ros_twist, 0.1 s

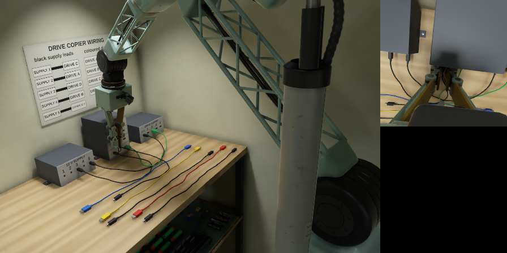R 906 208 87, 12 5 -99, 41 -91 0, 10. Base. Camera -292 537 613, 81 -46 -37, -51 -86 -5

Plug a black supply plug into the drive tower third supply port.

twist: {linear: {x: 0.028, y: 0.015, z: 0.000}, angular: {x: 0.00, y: 0.00, z: 0.00}}
gripper: {position: 0.000}
cmd_vel: {linear: {x: 0.000, y: 0.000}, angular: {z: 0.00}}
